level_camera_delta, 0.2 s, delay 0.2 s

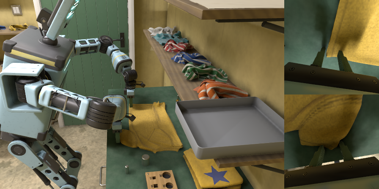R -131 786 984, 0 100 1, 11 1 -99, 44. L -74 787 1343, 0 100 -3, 4 -3 -100, 36. Base. Camera 1600, 0 47 88, 100 0 0

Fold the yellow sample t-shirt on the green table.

R500502500500500500500 L500504500500500500501 B500500500
